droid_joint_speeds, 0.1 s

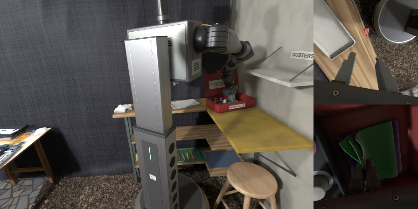R joints 78 15 -119 59 -57 -13 92, 644 -268 49, 23 -22 -95, 69 -65 32, 4. L joints 102 10 -109 134 -70 -2 120, 349 99 246, 0 0 -100, -100 3 0, 37. Torso joints 837. Base. Camera -738 -477 548, 76 54 -36, 55 -83 -8

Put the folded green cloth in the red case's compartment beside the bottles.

[-0.01, -0.01, 0.00, -0.01, 0.01, 0.00, -0.01, 0.99, 0.00, 0.00, 0.00, 0.00, 0.00, 0.00, 0.00, 0.66, 0.000, 0.000, 0.000, 0.00]
